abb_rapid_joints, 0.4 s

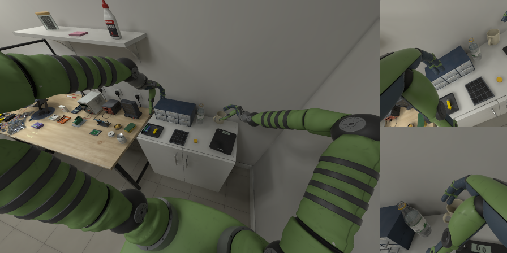R joints 7 47 18 99 -24 -14 42, 760 -12 227, 16 76 -64, 98 -17 4, 99, tips 15 -16 143, 23 98 144, 6 98 143. L joints 4 -9 2 119 -26 34 7, 510 342 422, 0 0 -100, -100 0 0, 118, tips 15 27 141, 23 -110 144, 6 -110 144. Torso joints 530. Camera 49 23 842, 64 19 -74, 28 -96 0
T_ROB_R: MoveAbsJ [7.4,46.9,18.0,99.0,-23.6,-13.8,42.0], vmax, fine, tool0;
T_ROB_R: g_MoveTo 98.8;
T_ROB_R: Set_thumb [15.3,-16.1,142.9];
T_ROB_R: Set_index [23.1,97.6,143.9];
T_ROB_R: Set_middle [6.1,97.8,143.3];
T_ROB_L: MoveAbsJ [4.5,-8.9,1.7,118.5,-25.6,33.7,7.2], vmax, fine, tool0;
T_ROB_L: g_MoveTo 118.1;
T_ROB_L: Set_thumb [15.1,27.5,140.9];
T_ROB_L: Set_index [23.2,-110.2,143.8];
T_ROB_L: Set_middle [6.1,-110.3,143.7];
Set_torso [529.9];

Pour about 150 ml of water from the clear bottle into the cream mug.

T_ROB_R: MoveAbsJ [15.4,68.4,29.8,90.1,-34.5,-31.0,51.5], vmax, fine, tool0;
T_ROB_R: g_MoveTo 100.3;
T_ROB_R: Set_thumb [15.3,-16.6,142.7];
T_ROB_R: Set_index [23.1,98.3,143.9];
T_ROB_R: Set_middle [6.1,98.3,143.8];
T_ROB_L: MoveAbsJ [4.5,-8.9,1.7,118.5,-25.5,33.8,7.2], vmax, fine, tool0;
